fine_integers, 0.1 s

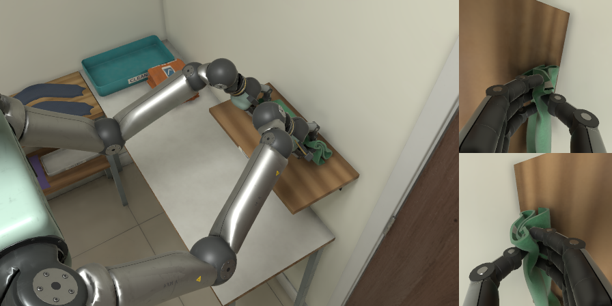R 786 -39 1191, 62 0 -78, -78 1 -62, 7, tips 0 -18 145, 23 1 146, 0 7 148, -23 2 145. L 773 153 1179, 59 -1 -80, 80 -1 59, 5, tips 0 16 146, 23 1 145, 0 -7 148, -23 -1 146. Base. Camera 179 -581 2130, 34 52 -78, 84 -54 1
78566,-3869,119136,-18196,18443,-6398,733,0,-1812,14506,2303,93,14579,0,690,14814,-2303,195,14549,77301,15340,117894,18614,18467,6045,546,0,1629,14576,2303,61,14488,0,-687,14800,-2303,-132,14630,0,0,0

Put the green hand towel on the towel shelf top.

77727,-3917,118387,-18405,18659,-6134,0,0,-519,14018,2303,-351,14371,0,-336,14360,-2303,-152,14409,76414,15421,117096,18836,18643,5896,0,0,75,13937,2303,392,14328,0,419,14338,-2303,460,14355,0,22,1
